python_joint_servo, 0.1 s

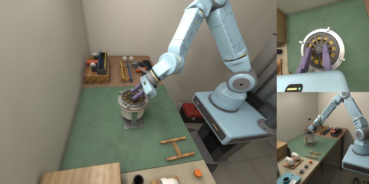R joints 41 39 58 123 66 -38 118, 612 17 156, 73 2 -69, 4 -100 1, 30. Torso joints 523. Camera 692 423 513, -18 -74 -65, -98 17 8
arm.servo_j([0.719, 0.680, 1.011, 2.145, 1.151, -0.669, 2.062])
arm.gripper.move(0.030)
torso.move(0.523)

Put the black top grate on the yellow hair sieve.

arm.servo_j([0.722, 0.656, 1.009, 2.138, 1.172, -0.641, 2.036])
